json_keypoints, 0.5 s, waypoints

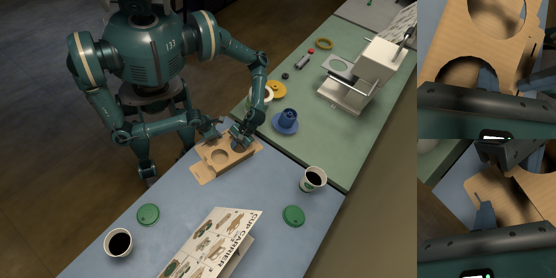R 267 224 804, 10 59 -80, 98 -18 -1, 0. L 351 237 797, 6 -49 -87, -93 -34 13, 0. Base. Camera 824 -141 1769, -48 27 -83, 40 92 6
{"right": {"points": [255.4, 152.9, 899.9, 257.4, 225.4, 803.7, 277.1, 221.9, 803.6]}, "left": {"points": [344.2, 296.3, 901.3, 341.8, 233.7, 798.5, 360.5, 240.5, 795.9]}, "base": [0.0, 0.0, 0.000]}

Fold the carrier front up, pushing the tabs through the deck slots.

{"right": {"points": [256.4, 164.2, 925.0, 245.9, 203.3, 811.6, 265.8, 202.2, 811.1]}, "left": {"points": [345.1, 296.9, 895.9, 342.6, 234.3, 793.1, 361.6, 241.2, 790.4]}}
